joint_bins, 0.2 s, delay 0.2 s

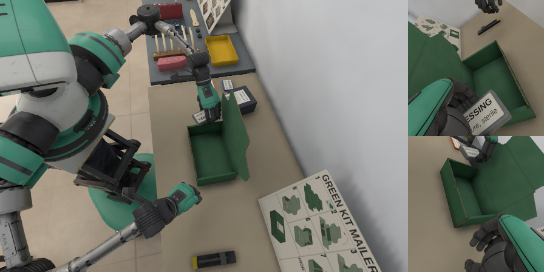R joints 68 49 -52 108 86 -73 -26, 497 -105 945, 8 -2 -100, 27 96 0, 21, tips 15 29 124, 21 65 125, 4 65 125, -12 66 122, -27 68 109. L joints 66 86 -57 123 95 -55 -12, 446 255 939, 1 0 -100, -69 72 0, 53, tips 15 -13 124, 21 -81 125, 4 -80 125, -12 -78 122, -28 -88 110. Torso joints 220. Base. Camera 602 -237 1645, -15 48 -86, 94 34 2

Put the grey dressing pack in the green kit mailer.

128 128 128 129 128 128 129 57 128 128 128 128 128 128 128 128 128 128 128 128 128 128 128 140 111 117 118 128 125 121 101 128 128 128 128 128 128 128 128 128 128 128 128 128 128 128 127 128 128 128
